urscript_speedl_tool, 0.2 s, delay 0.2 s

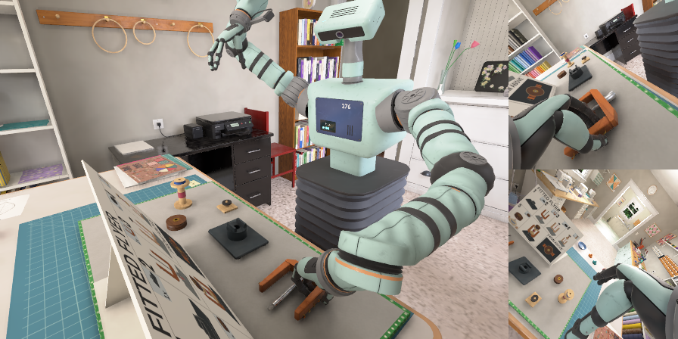R -71 -3 806, 0 100 0, -80 0 -60, 81, tips 13 -10 103, 18 89 104, 3 90 105. L 105 397 364, 16 97 16, 71 0 -71, 20, tips 12 -23 105, 18 -55 105, 4 -54 105. Base. Camera 426, -1 37 93, 100 3 0

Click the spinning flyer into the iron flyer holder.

speedl(in_tool([0.000, 0.000, 0.000, 0.00, 0.00, 0.00]), a=5) # right
rq_move(0) # right
set_thumb([0.000, 0.000, 0.000]) # right
set_index([0.000, 0.000, 0.000]) # right
set_middle([0.000, 0.000, 0.000]) # right
speedl(in_tool([0.000, 0.000, 0.000, 0.00, 0.00, 0.00]), a=5) # left
rq_move(210) # left
set_thumb([0.001, -0.019, -0.005]) # left
set_index([0.000, 0.011, -0.002]) # left
set_middle([0.000, 0.006, 0.000]) # left
set_base([0.000, 0.000, 0.00])
